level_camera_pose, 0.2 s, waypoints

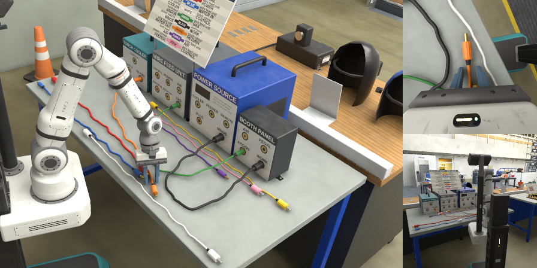R -99 1146 1274, 6 97 -24, -97 0 -26, 29. Base. Camera 1162, 4 59 81, 100 -7 0
R475786569506597476403500474029 B500500500

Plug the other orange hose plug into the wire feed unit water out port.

R475782568506597476403500474029
